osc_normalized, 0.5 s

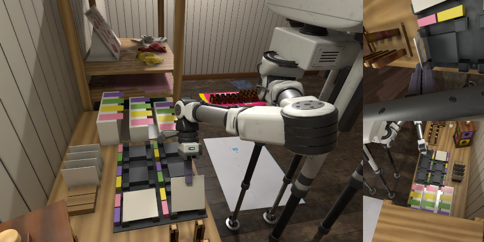R 565 142 121, 5 53 -85, 1 -85 -53, 1. Base. Camera 697 601 659, -18 -81 -55, -98 19 4

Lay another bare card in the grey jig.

[0.031, 0.008, -0.013, -0.007, 0.070, 0.038, 0.57, 0.000, 0.000, 0.000]
